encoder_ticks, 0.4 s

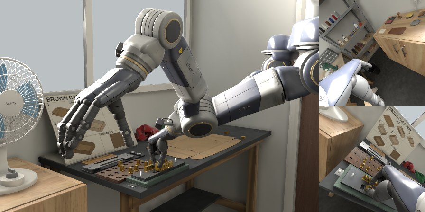R joints 21 54 -84 93 16 -103 95, 501 -90 55, 1 -1 -100, 82 -57 2, 0, tips 15 35 124, 16 56 125, 7 45 63, -11 42 56, -22 41 51. L joints -4 70 48 89 -47 -95 -22, 522 457 263, 0 0 -100, -77 -64 0, 96, tips 15 12 123, 21 -106 124, 4 -106 125, -13 -107 122, -28 -104 102. Torso joints 569. Base. Camera 337 976 406, 15 -98 -13, -99 -15 1
2291,2659,1097,3111,2225,876,3130,0,15,35,124,16,56,125,7,45,63,-11,42,56,-22,41,51,2004,2844,2592,3066,1516,967,1800,96,15,12,123,21,-106,124,4,-106,125,-13,-107,122,-28,-104,102,569,0,0,2048

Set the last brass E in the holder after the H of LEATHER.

2291,2659,1095,3108,2228,879,3121,0,16,45,120,18,46,122,7,45,63,-10,42,56,-21,41,51,2004,2844,2592,3066,1516,967,1800,96,15,12,123,21,-106,124,4,-106,125,-13,-107,122,-28,-104,102,569,0,0,2048
